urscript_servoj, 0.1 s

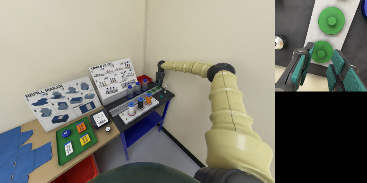R joints 104 47 57 68 108 74 -96, 896 -498 870, 0 0 -100, 93 37 0, 34. Torso joints 605. Base. Head -16 39. Camera 133 -25 1465, 75 -22 -63, -28 -96 0
servoj([1.8190, 0.8287, 1.0026, 1.1837, 1.8792, 1.2866, -1.6828])
rq_move(177)
set_torso([0.605])
set_base([0.000, 0.000, 0.0000])
set_head([-0.2859, 0.6790])

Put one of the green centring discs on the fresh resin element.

servoj([1.8068, 0.8245, 1.0017, 1.1777, 1.8781, 1.2758, -1.6837])
set_base([0.000, 0.000, 0.0002])
